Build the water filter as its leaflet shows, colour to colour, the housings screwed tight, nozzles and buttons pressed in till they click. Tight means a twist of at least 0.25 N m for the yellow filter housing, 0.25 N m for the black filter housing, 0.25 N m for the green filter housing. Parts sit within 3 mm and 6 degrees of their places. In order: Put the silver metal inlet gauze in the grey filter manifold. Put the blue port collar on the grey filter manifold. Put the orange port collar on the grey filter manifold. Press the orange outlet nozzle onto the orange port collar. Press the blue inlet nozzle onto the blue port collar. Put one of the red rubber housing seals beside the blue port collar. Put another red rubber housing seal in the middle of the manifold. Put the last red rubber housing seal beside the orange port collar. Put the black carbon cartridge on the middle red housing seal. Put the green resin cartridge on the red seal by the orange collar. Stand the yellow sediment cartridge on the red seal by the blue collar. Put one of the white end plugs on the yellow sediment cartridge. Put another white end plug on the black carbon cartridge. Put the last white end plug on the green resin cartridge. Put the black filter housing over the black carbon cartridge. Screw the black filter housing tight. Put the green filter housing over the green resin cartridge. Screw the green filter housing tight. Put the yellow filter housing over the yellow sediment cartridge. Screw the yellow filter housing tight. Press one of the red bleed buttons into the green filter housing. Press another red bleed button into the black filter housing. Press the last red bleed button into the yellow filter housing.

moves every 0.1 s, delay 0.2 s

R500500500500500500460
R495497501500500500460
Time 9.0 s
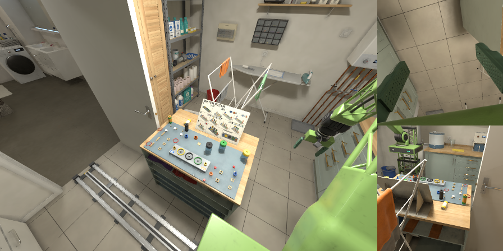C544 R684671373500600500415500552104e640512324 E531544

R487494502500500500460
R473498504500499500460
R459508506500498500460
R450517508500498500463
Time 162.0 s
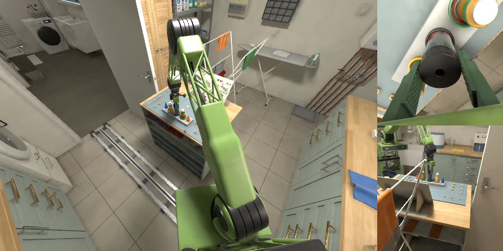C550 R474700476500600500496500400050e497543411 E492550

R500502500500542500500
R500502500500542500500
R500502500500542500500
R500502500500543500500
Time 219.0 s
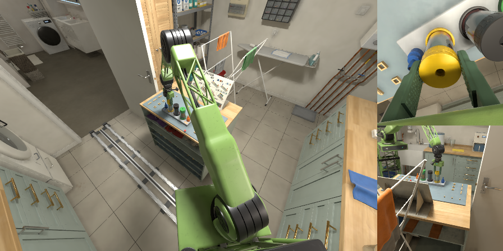C550 R459699489500600500546500411050e488552414 E492550

R500503501500543500500
R500503501500543500500
R500503501500543500500
R500503501500543500500
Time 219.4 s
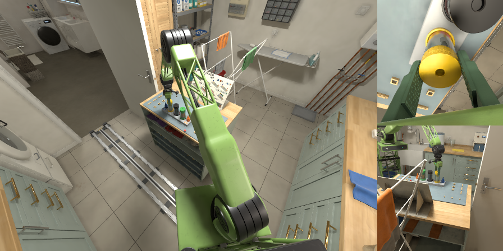C550 R459699489500600500478500403050e488553414 E492550

R500503501500543500500
R500503501500542500500
R500503501500542500500
R501503501500543500500
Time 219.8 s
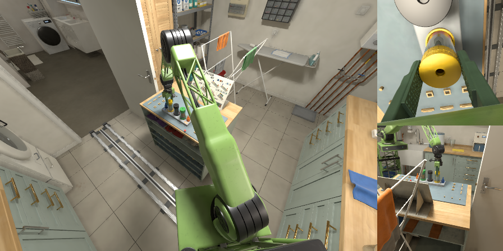C550 R459699489500600500430500428050e488553414 E492550

R501503501500543500500
R501503501500543500500
R501503500500543500500
R501503500500543500500
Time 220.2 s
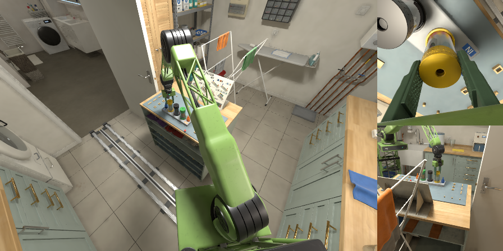C550 R459699489500600500401500483050e489553414 E492550

R501503500500542500500
R501503500500542500500
R501503500500543500500
R501503500500543500500
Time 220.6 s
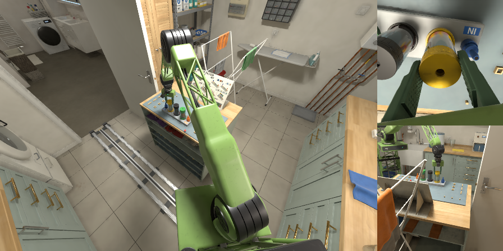C550 R459699489500600500414500551050e489553414 E492550

R501503500500543500500
R501503500500543500500
R501503500500543500500
R501503500500542500500
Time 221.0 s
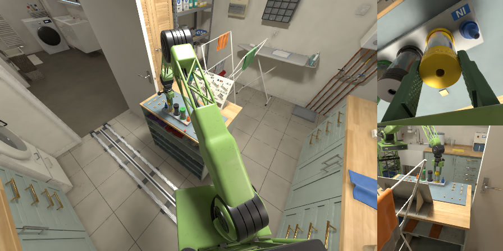C550 R459699489500600500454500589050e489553414 E492550

R501503500500542500500
R501503500500543500500
R501503500500540500500
R501503499500525500500
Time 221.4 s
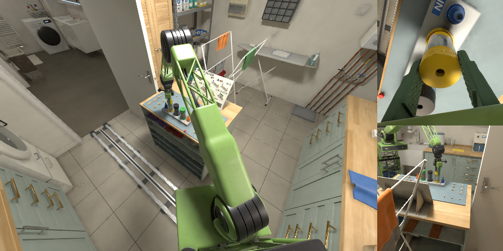C550 R459699489500600500522500598050e488553414 E492550

R501502499500510500500
hold
hold
R501503500500500500510
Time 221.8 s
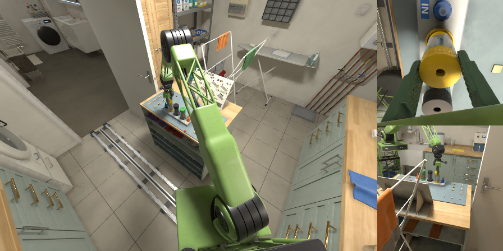C550 R459699489500600500536500593050e488552414 E492550

R501503500500500500508
hold
hold
R500499499500497500500
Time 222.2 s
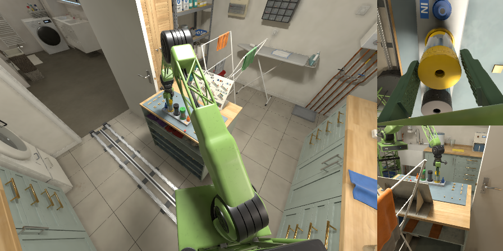C550 R459700489500600500536500593058e489553414 E492550

R500498500500483500500
R500497500500467500500
R500498500500459500500
R500500500500458500500
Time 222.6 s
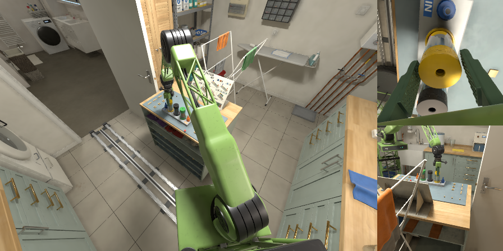C550 R459699489500600500512500599058e489552414 E492550

R500501501500458500500
R500500501500458500500
R500500500500458500500
R500500500500458500500
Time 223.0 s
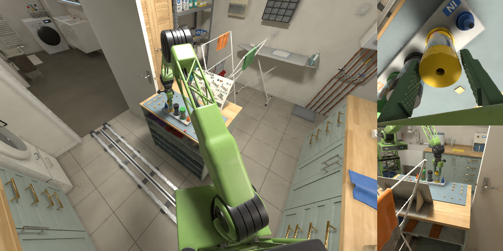C550 R459699489500600500444500583058e489553414 E492550

R500500500500458500500
R500500500500458500500
R500500500500459500500
R500500500500459500500
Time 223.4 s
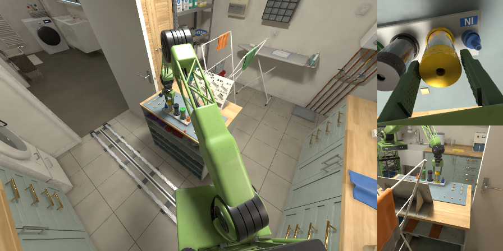C550 R459699489500600500409500542058e489552414 E492550

R500500500500458500500
R500500500500458500500
R500500500500458500500
R500500500500458500500
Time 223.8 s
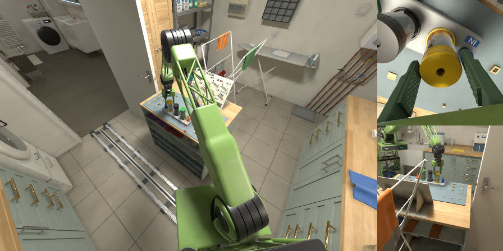C550 R459699489500600500402500481058e489552414 E492550

R500500500500458500500
R500500500500458500500
R500501500500458500500
R499500500500458500500
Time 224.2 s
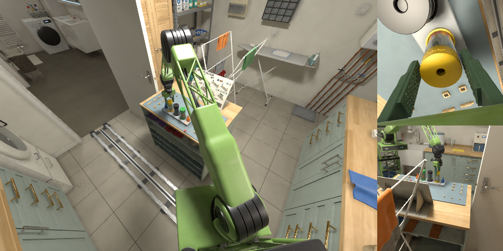C550 R459699489500600500432500427058e489553414 E492550

R499500500500458500500
R500500500500458500500
R500500500500458500500
R500500500500458500500
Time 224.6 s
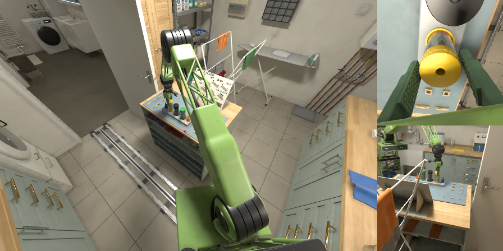C550 R459699489500600500488500401058e489553414 E492550

R500500500500459500500
R500500500500459500500
R500500500500458500500
R500500500500458500500
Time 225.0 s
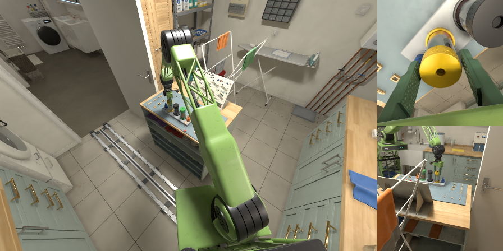C550 R459699489500600500548500412058e488553414 E492550

R500500500500458500500
R500500500500461500500
R500500499500475500500
hold
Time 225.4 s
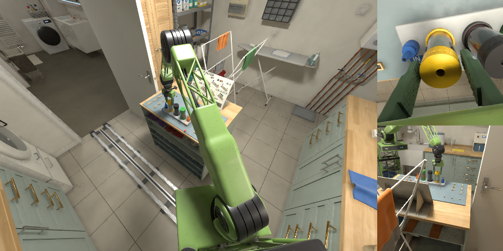C550 R459699489500600500592500461058e488553414 E492550

R500500500
hold
R500500500500500500460
R500500500500500500460
R500500500500500500460
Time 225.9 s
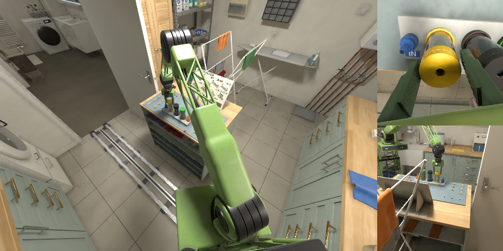C550 R459699489500600500593500464057e488553414 E492550

R500500500500500500490
R500500500500503500490
R500501500500518500490
R500502500500533500500
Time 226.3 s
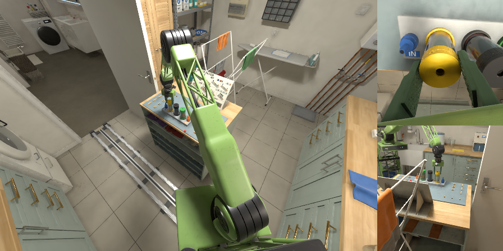C550 R459699489500600500593499462050e488553414 E492550

R500502500501541500500
R500502501501542500500
R500502501500542500500
R500502501501542500500
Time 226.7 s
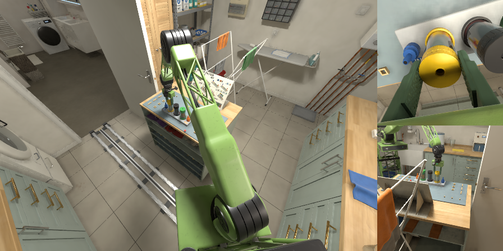C550 R459699489500600500565500424050e488553414 E492550

R500502501501543500500
R500502501500543500500
R500502501501542500500
R500502501501542500500
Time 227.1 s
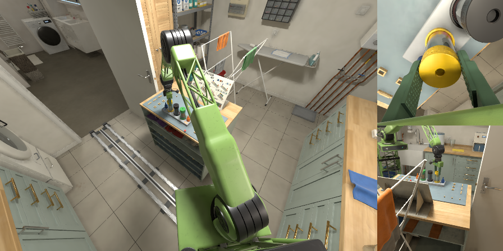C550 R459699489500600499501499400050e488553414 E492550

R500502501500543500500
R500502501500543500500
R501502501500542500500
R501502501500542500500
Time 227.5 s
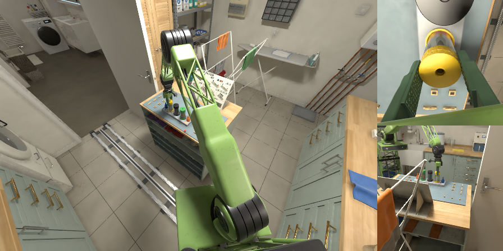C550 R459699489500600500448499414050e489553414 E492550

R501502501500542499500
R501502501500542499500
R501502501500543500500
R501502501500543499500
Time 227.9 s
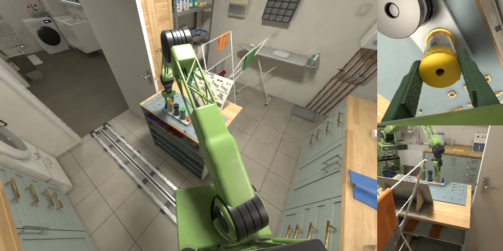C550 R459699489500600500408499461050e489553414 E492550

R501503500500542499500
R501503500500542500500
R501503500500543499500
R501503500500543499500
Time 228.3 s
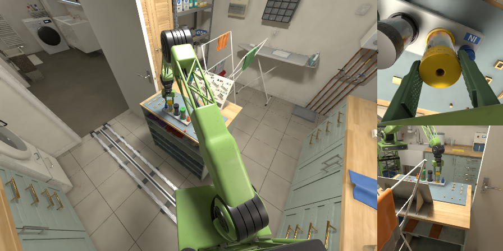C550 R459699489499600500403499522050e489553414 E492550

R501503500500542500500
R501503500500542500500
R501503500500542500500
R501503500500543500500
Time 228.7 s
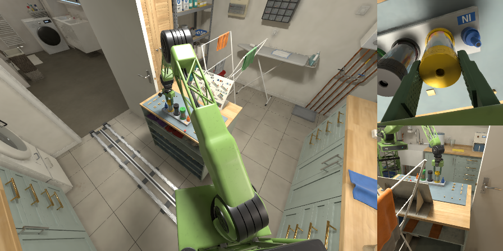C550 R459699489500600500434499575050e489553414 E492550

R501503500499543500500
R501503500499542500500
R501503500500542500500
R500503500500540500500
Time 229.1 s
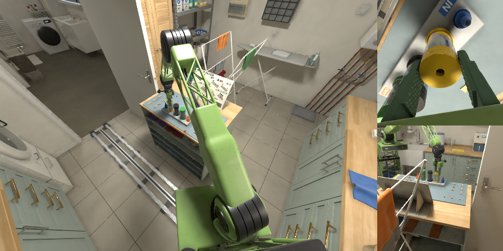C550 R459699489500600500492500600050e488553414 E492550

R500503500499525500500
R501503500500509500500
hold
hold
